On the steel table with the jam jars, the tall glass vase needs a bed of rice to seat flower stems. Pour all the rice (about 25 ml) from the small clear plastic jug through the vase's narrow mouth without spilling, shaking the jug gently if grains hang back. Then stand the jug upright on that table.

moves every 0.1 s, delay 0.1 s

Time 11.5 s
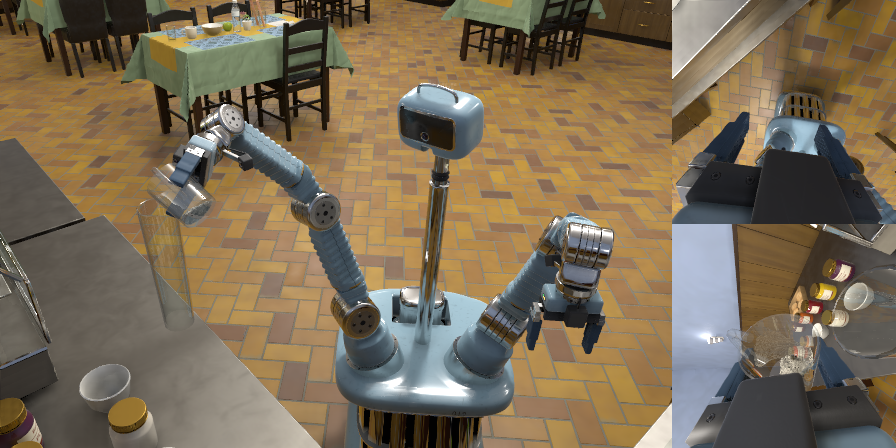C532 R426624469478523405477593527081e487671543 L608690443500600500400500508094e629672508

R494492507488500484500
R494492506489500485500
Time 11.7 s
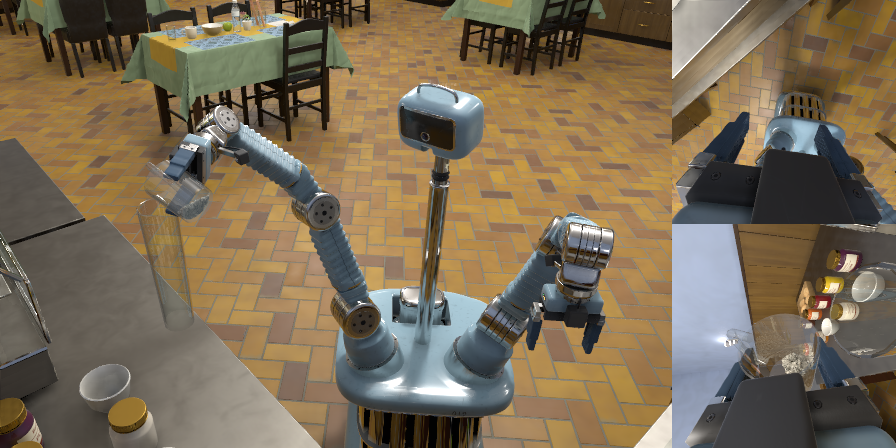C532 R424623470480518404485597521081e487671543 L608690443500600500400500508094e629672508

R495493505490500486500
R496493504491500487500
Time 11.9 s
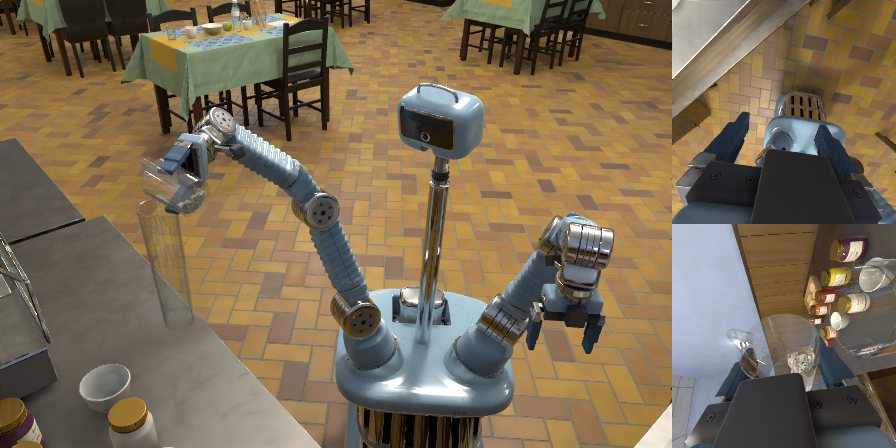C532 R423622471482513402496599514081e487671544 L608690443500600500400500508094e629672508

R497494504491501489500
R497495503492501490500e508498500
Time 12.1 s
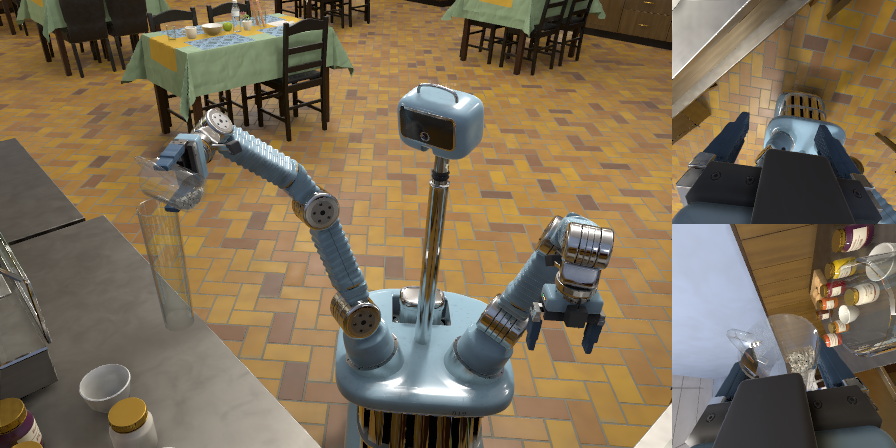C532 R422621471483507402507600506081e488671545 L607690443500600500400500508094e629672508

R499495504493500490500
R498496503493500491500
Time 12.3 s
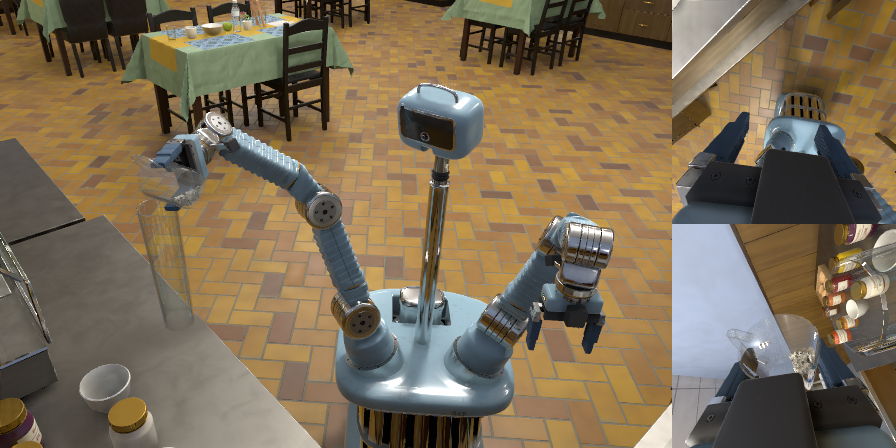C532 R421620472483504402515599501081e489670545 L608690443500600500400500508094e629672508

R498496503493500491500
R498496503493500492500
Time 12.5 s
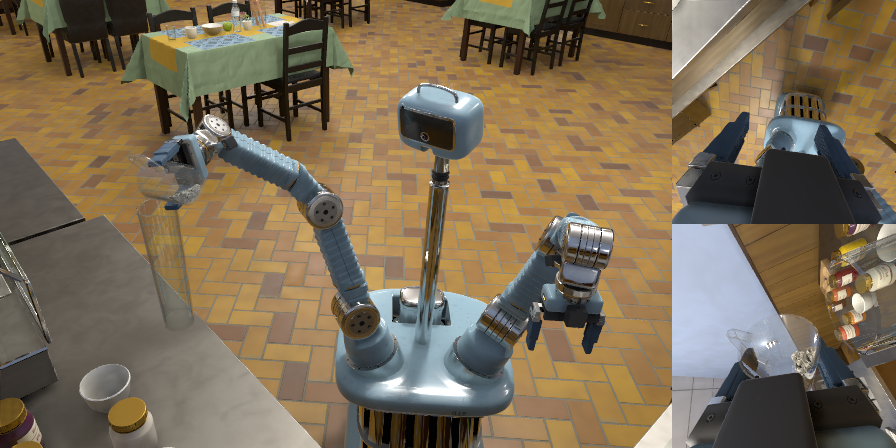C532 R421620472483500401521598496081e490670545 L608690443500600500400500508094e629672508

R498496504494500492500
R498496504494500492500
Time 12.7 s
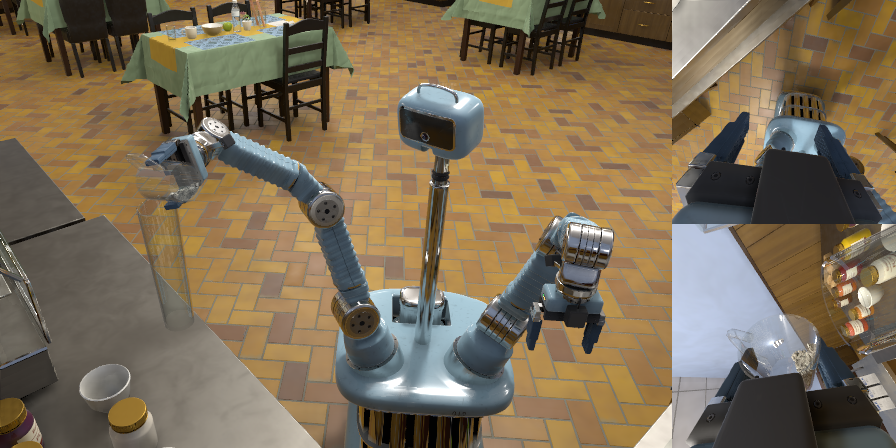C532 R420619473483496401527596492081e491670546 L608690443500600500400500508094e629672508

R497497504494500491500
R496498504493500491500
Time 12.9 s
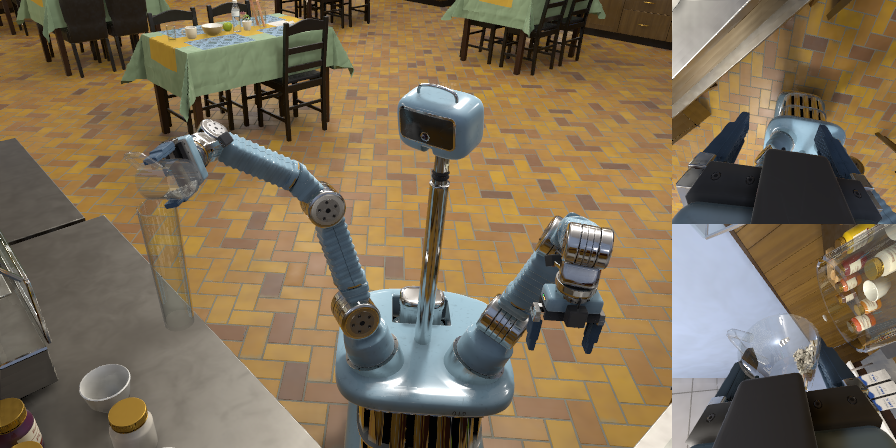C532 R419619473483493402533594488081e492670546 L608690443500600500400500508094e629672508

R497498504493500491500
R497497504493500491500
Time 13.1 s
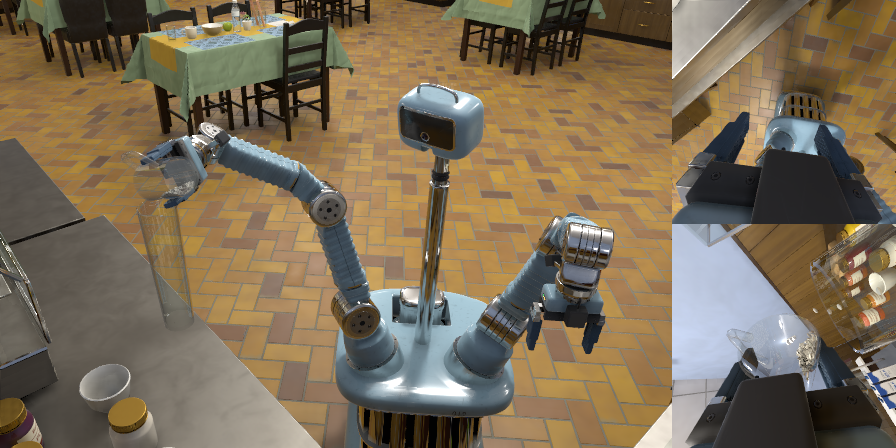C532 R418619474483490402539590484081e493670547 L608690443500600500400500508094e629672508

R497497504494500492500
R497498504494500492500
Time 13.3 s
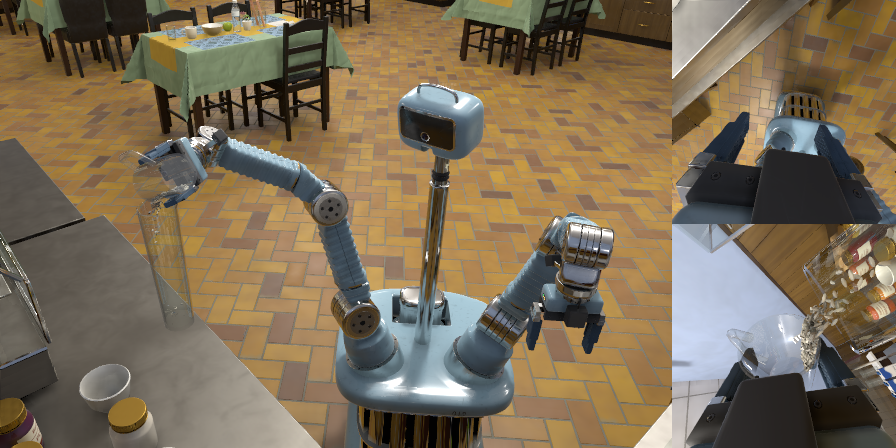C532 R417619475482487403545587480081e493669548 L608690443500600500400500508094e629672508

R497498505494500491500
R496497505493501491500
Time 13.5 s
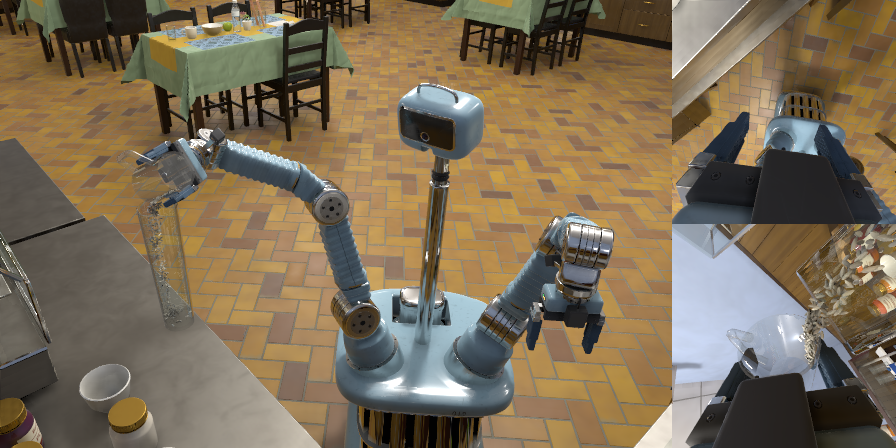C532 R417619475481484403549584477081e494669548 L608690443500600500400500508094e629672508

R496497504493501492500
R496496504494500492500
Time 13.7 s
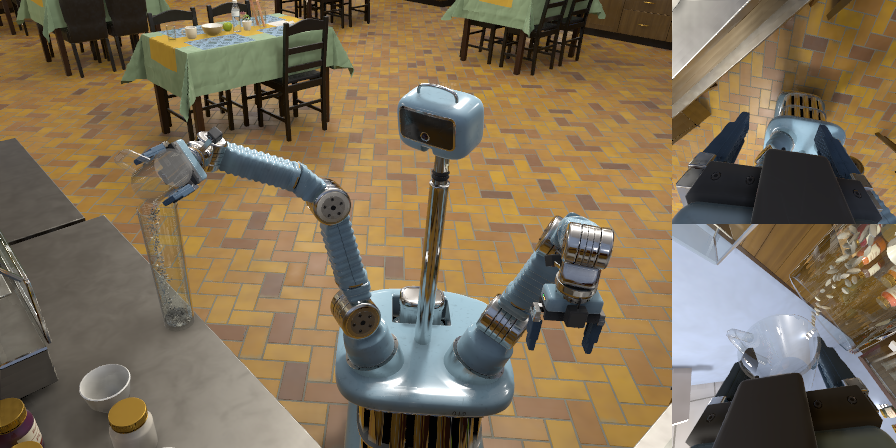C532 R416619476479481404554579473081e495669548 L608690443500600500400500508094e629672508

R497496505494500492500
R497497504495500493500
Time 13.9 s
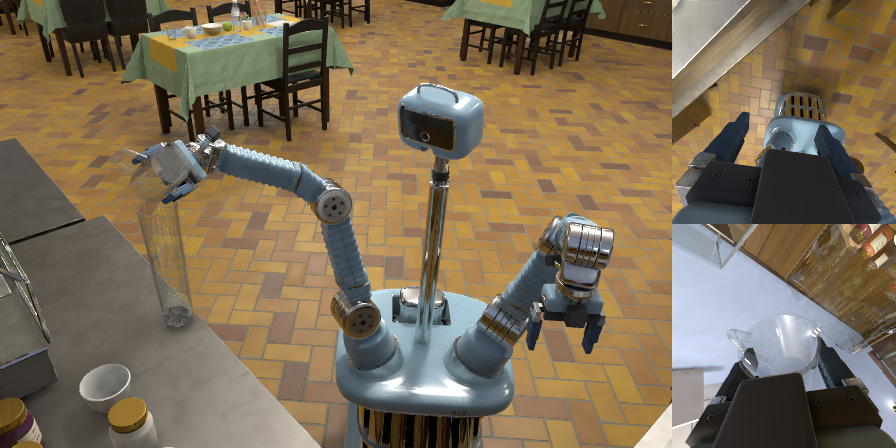C532 R414618477478478405560574469081e496669549 L607690443500600500400500508094e629672508

R499497503497500496500
hold
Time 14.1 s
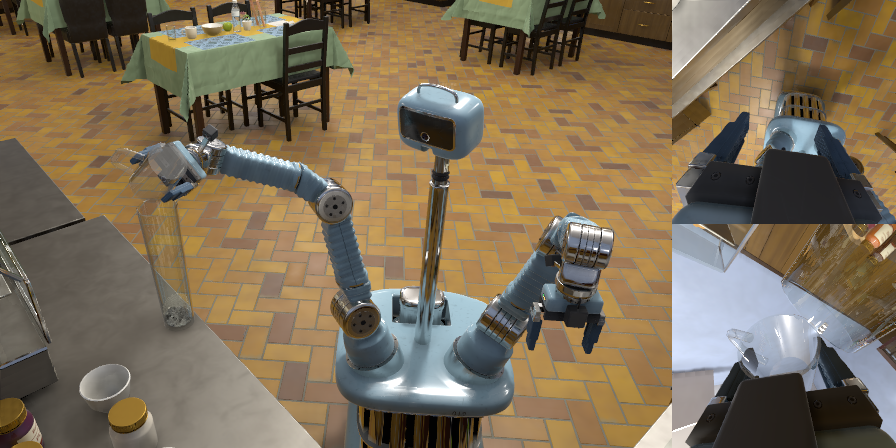C532 R414618477477476406563571467081e496669549 L608690443500600500400500508094e629672508

hold
hold
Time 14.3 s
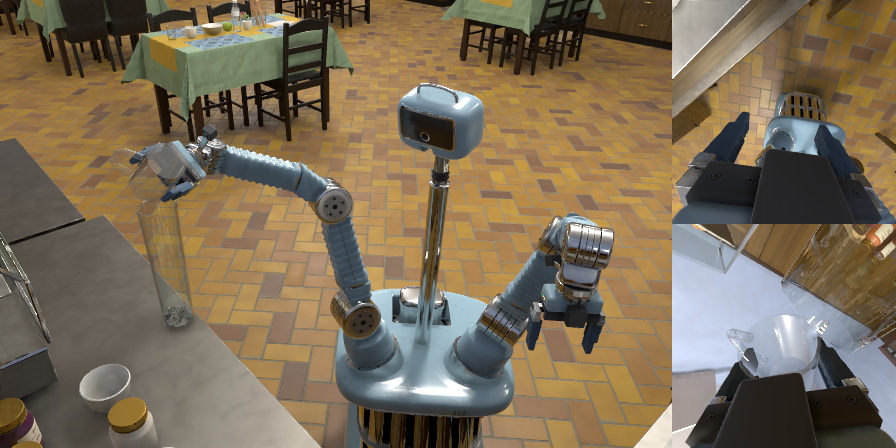C532 R414618477477476406563570467081e496669549 L608690443500600500400500508094e629672508

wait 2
R502498501
hold
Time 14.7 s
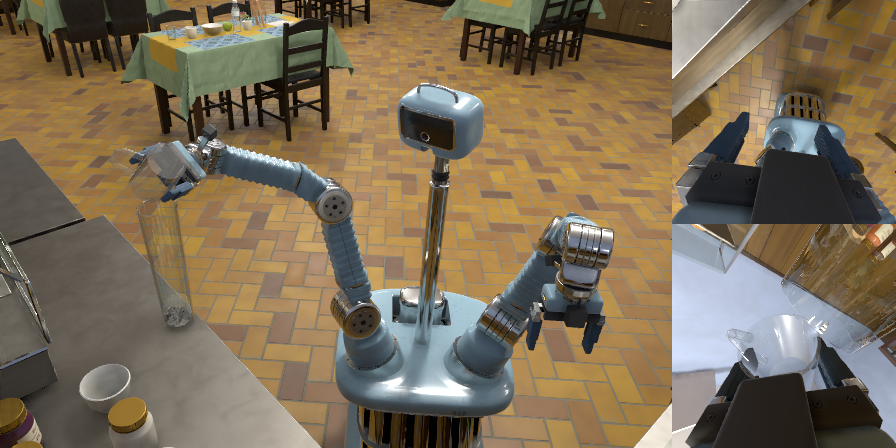C532 R414618477477476406563571467081e496669549 L608690443500600500400500508094e629672508

hold
hold
R515496505502499504500
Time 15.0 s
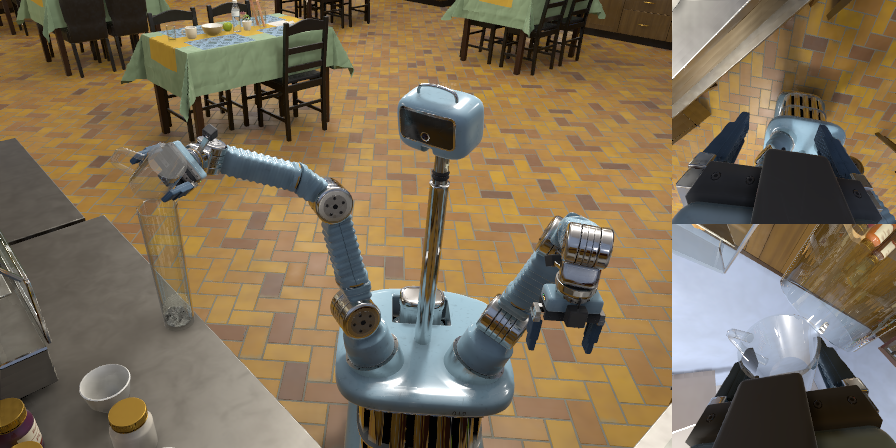C532 R414618477477476406563571467081e496669549 L608690443500600500400500508094e629672508

R529495510505498508500
R540494513508497512500
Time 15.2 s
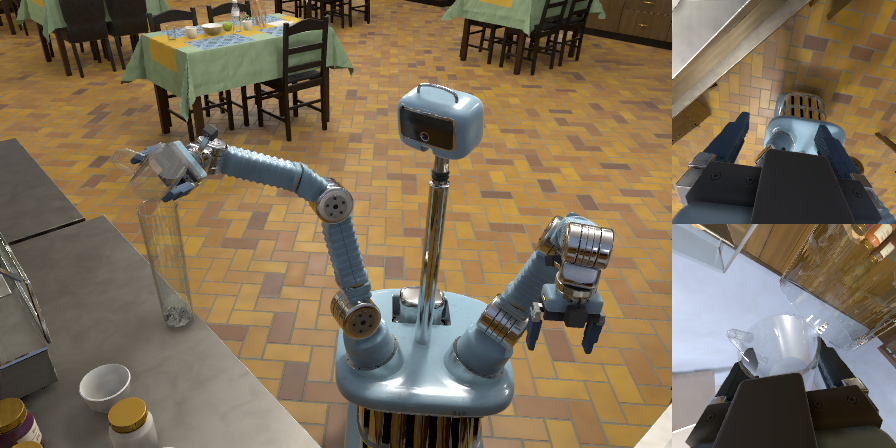C532 R416618477478477405562572468081e497669550 L607690443500600500400500508094e629672508

R542495511510496513500e521498505
R542497508510495515500e519498503
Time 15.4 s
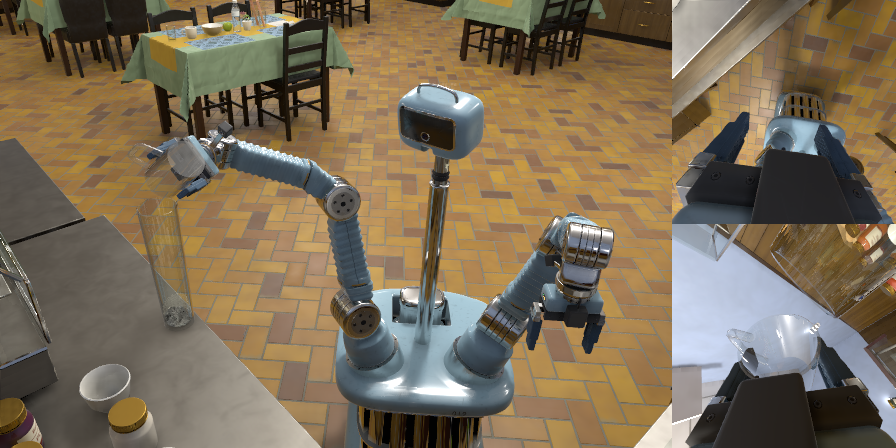C532 R426617481482481403554580475081e504668553 L608690443500600500400500508094e629672508

R541499505510495516500
R537502501510495516500
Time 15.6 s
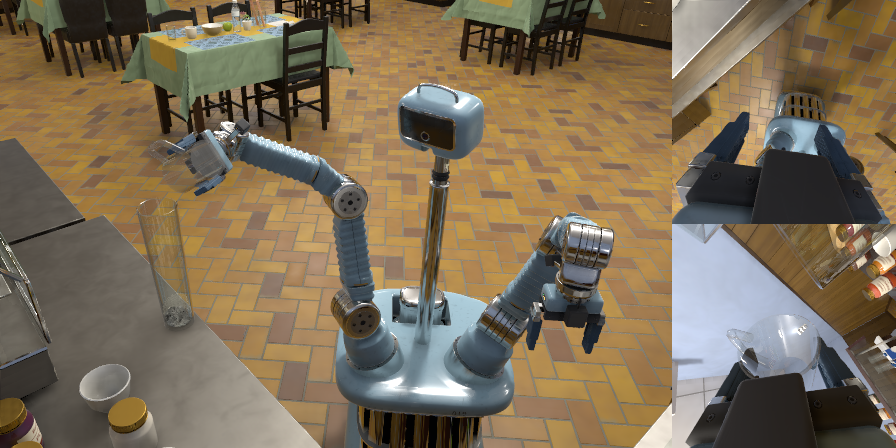C532 R434617482487486402546587482081e508668554 L608690443500600500400500508094e629672508

R535504497511495516500
R530506494510496517500
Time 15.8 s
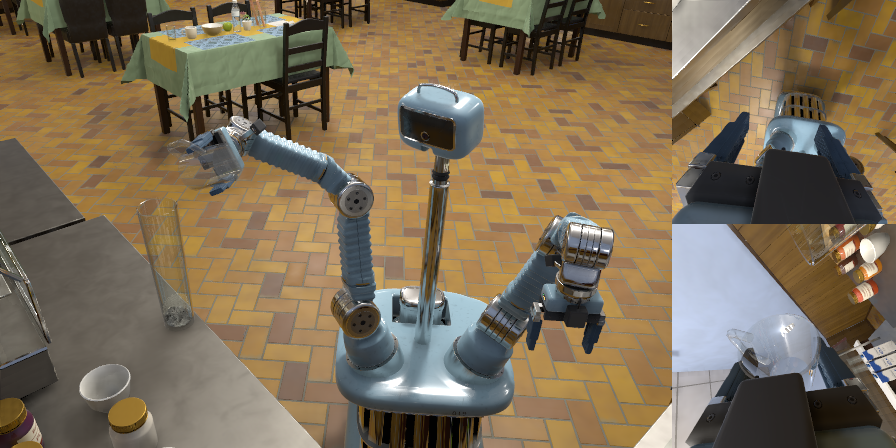C532 R440617482491491401538592488081e510668554 L608690443500600500400500508094e629672508

R527507492509496517500
R523510488509495517500
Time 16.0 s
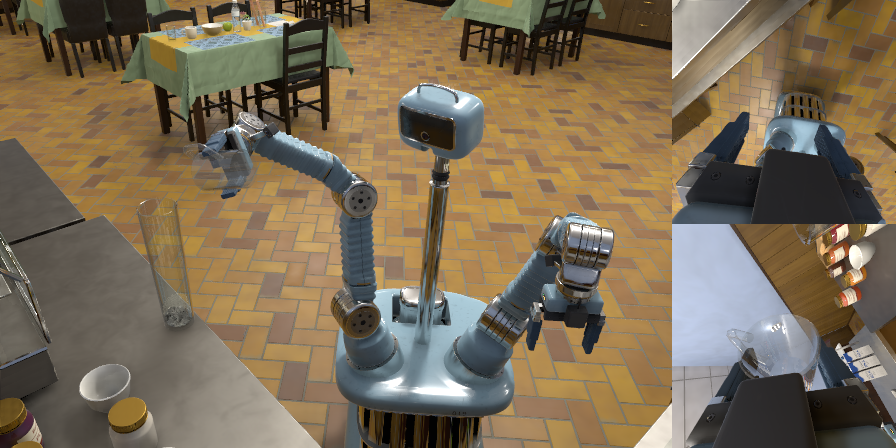C532 R448619481495498400523597497081e513668555 L608690443500600500400500508094e629672508

R520512485509495517500
R517514482509495517500e503500494
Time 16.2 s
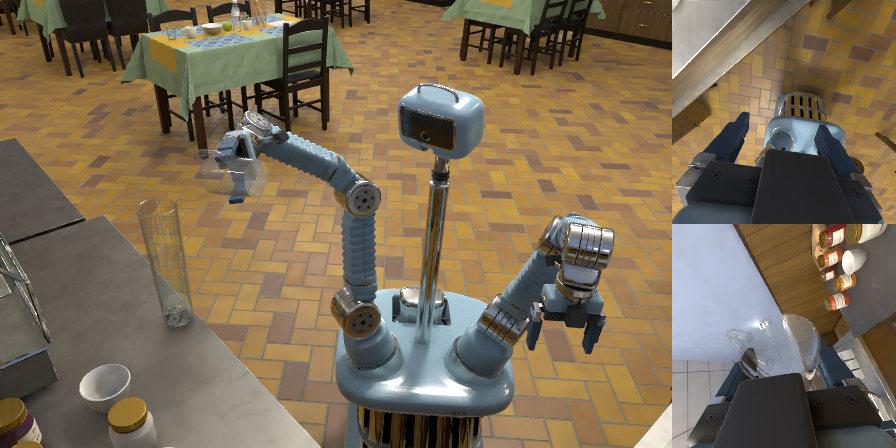C532 R452622478498504400511599504081e514668555 L608690443500600500400500508094e629672508

R514515480509495517500e503499492
R510517478508496517500e501499493
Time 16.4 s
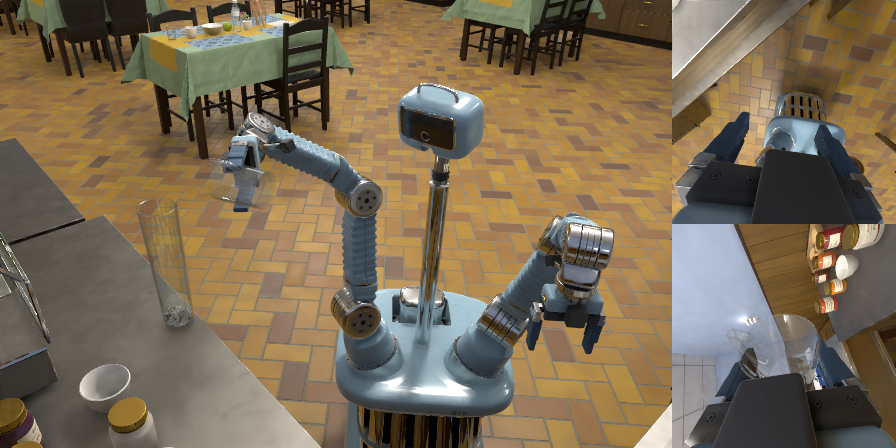C532 R456625474501511401498599511081e514668553 L608690443500600500400500508094e629672508

R509518477507496518500
R507520475507496518500
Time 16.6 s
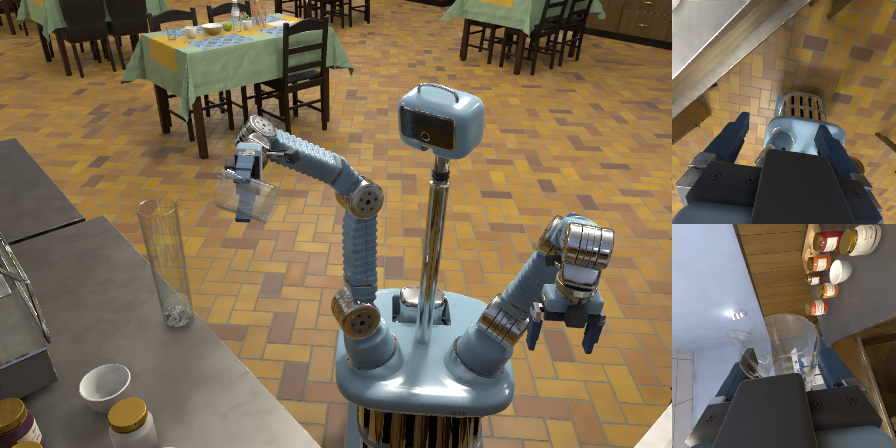C532 R458629468502516401485598516081e515668552 L608690443500600500400500508094e629672508

R504521474507496518500
R502523472507496517500
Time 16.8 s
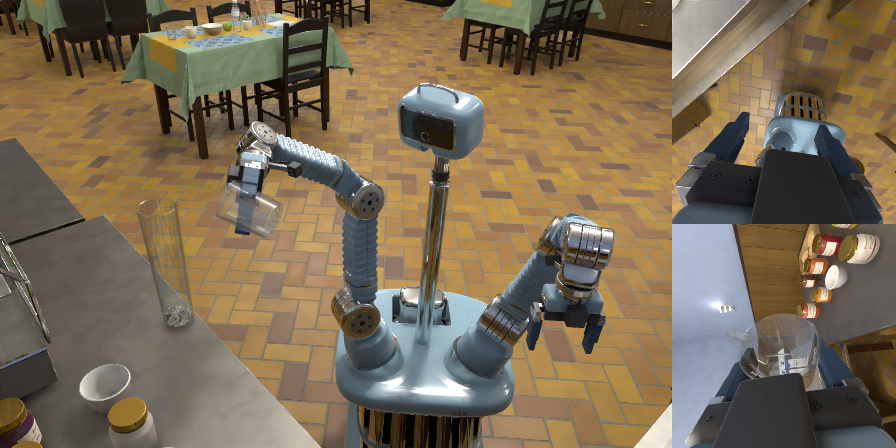C532 R459632464503520402475595519081e515668552 L608690443500600500400500508094e629672508

R501523472507496518500
R499524471507495518500
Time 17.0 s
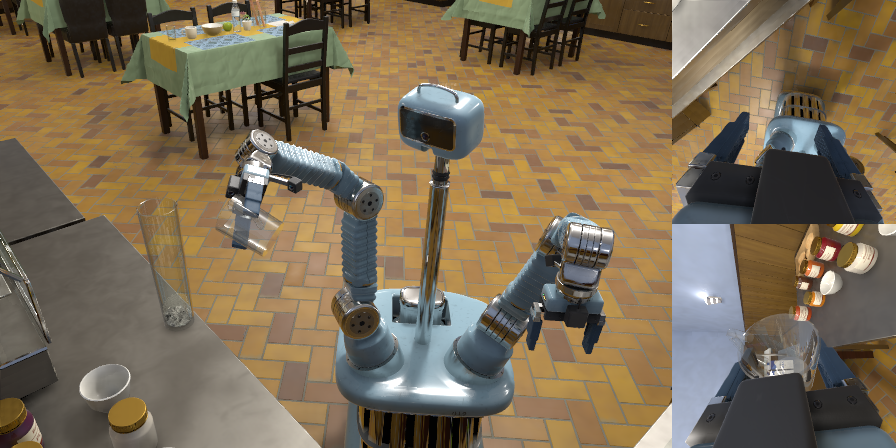C532 R459637458503525403463590522081e514667551 L608690443500600500400500508094e629672508

R497525471506495518500e493499489
R495527470505496518500
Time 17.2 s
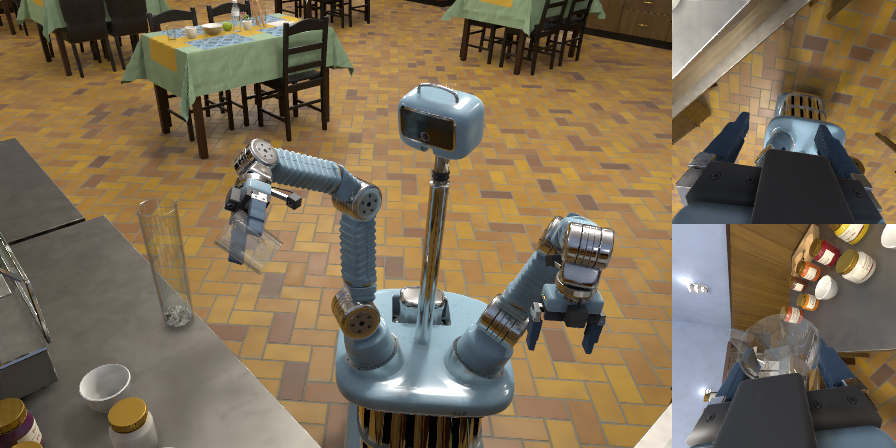C532 R460643452502530405450583525081e512667549 L608690443500600500400500508094e629672508

R495528470505496518500
R494528471505496518500
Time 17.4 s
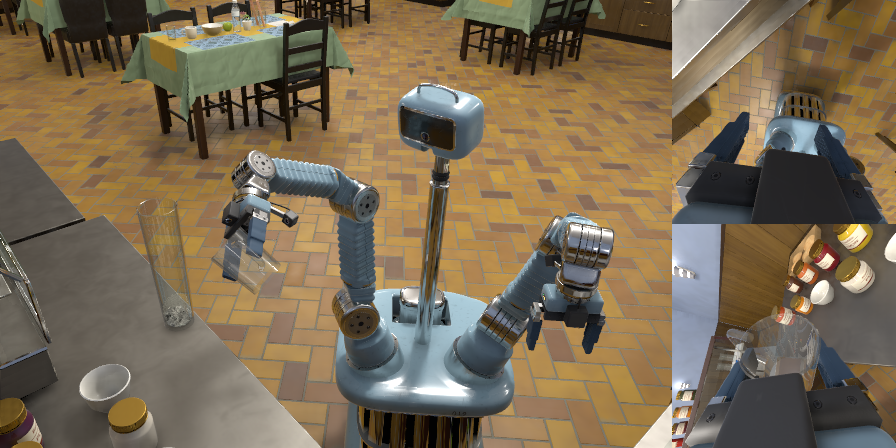C532 R458650444501535406436572526081e510667546 L608690443500600500400500508094e629672508

R493529471505496519500
R492529472504496519500
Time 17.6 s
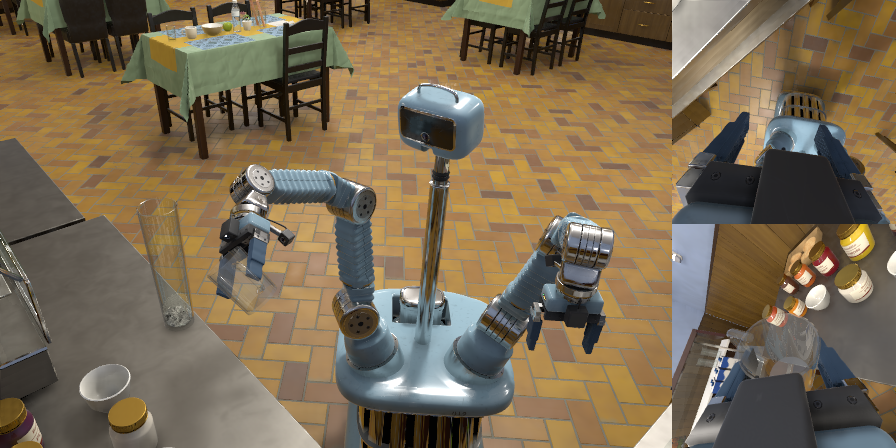C532 R458655439499538407429565527081e509667545 L608690443500600500400500508094e629672508

R492530474504496519500
R492530475504496519500
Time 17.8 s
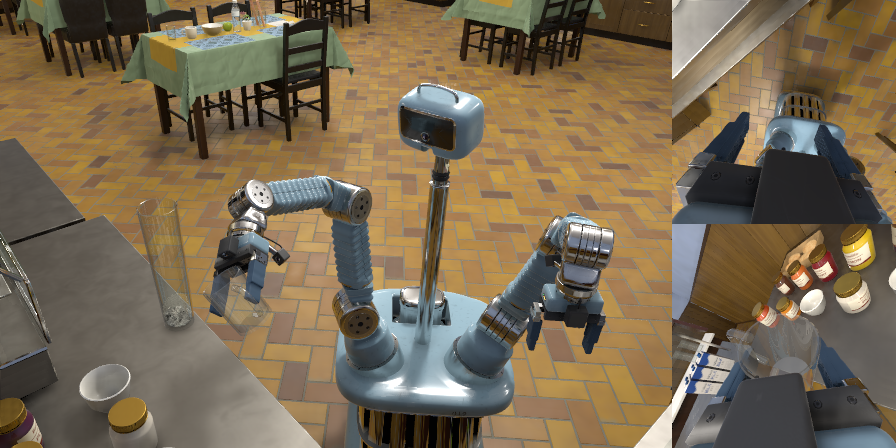C532 R456663431496541409417550526080e504667543 L608690443500600500400500508094e629672508

R492530477504496519500
R492531478503496519500e489502492
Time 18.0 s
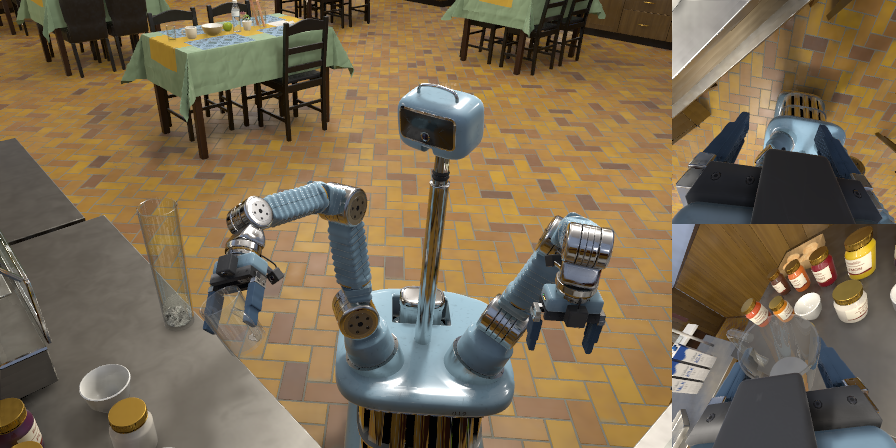C532 R454668427494542410412541525080e503667542 L608690443500600500400500508094e629672508

R492531480502496518500
R492532483502497517500
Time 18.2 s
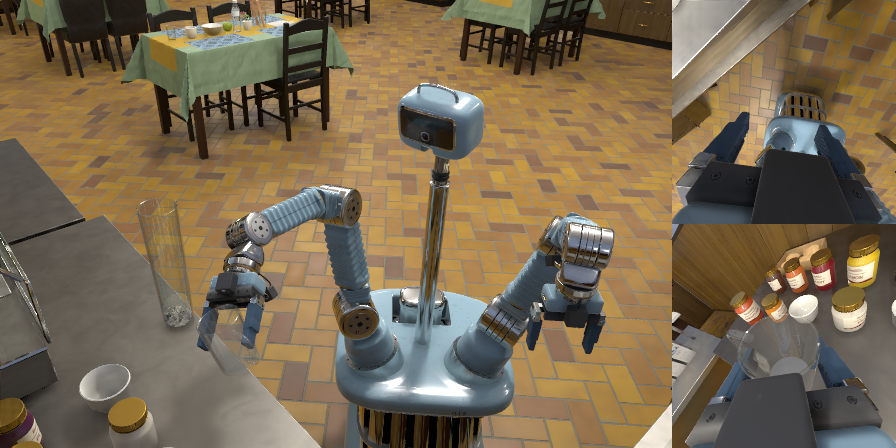C532 R453675422491543410407527523080e500668540 L608690443500600500400500508094e629672508

R493532485502497516500
R495532488502497513500
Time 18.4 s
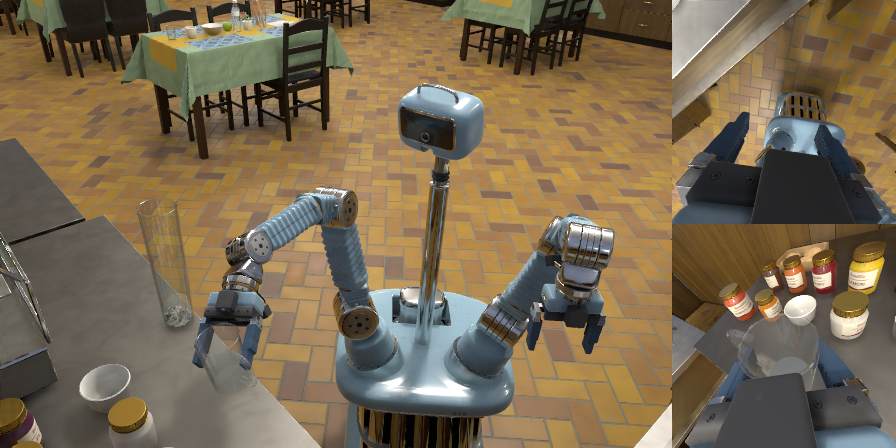C532 R451684417487543411403512520080e496669539 L608690443500600500400500508094e629672508

R496530491501498509500
R498526495500499505500
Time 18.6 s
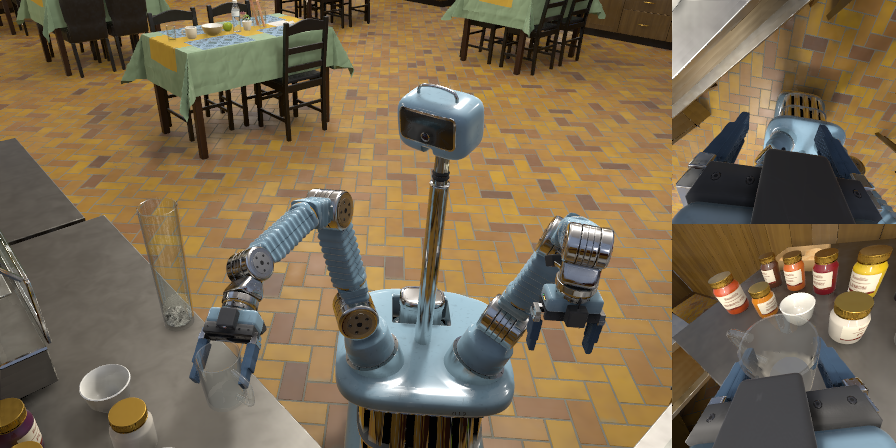C532 R450691414485543411402503518080e494669538 L608690443500600500400500508094e629672508

R499520499
R500513501
